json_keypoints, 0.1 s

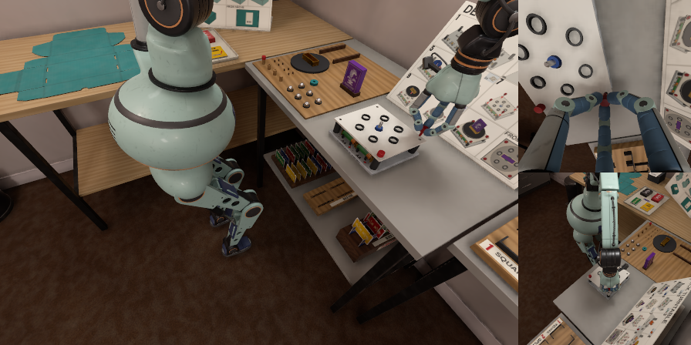R 420 -387 893, 1 1 -100, 72 -69 0, 9, tips 0 -12 146, 11 6 145, -12 7 146. Base. Camera -155 -623 1278, 30 57 -77, 89 -45 2
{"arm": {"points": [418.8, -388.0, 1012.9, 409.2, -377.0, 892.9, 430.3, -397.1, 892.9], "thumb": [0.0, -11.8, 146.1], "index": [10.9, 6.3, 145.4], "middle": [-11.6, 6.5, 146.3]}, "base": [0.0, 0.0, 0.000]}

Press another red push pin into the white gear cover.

{"arm": {"points": [419.8, -390.0, 1010.6, 413.9, -383.6, 890.5, 428.5, -397.3, 890.7], "thumb": [0.0, 1.2, 139.1], "index": [-4.1, -1.7, 136.4], "middle": [5.4, -4.5, 135.3]}, "base": [-0.2, 0.1, 0.000]}
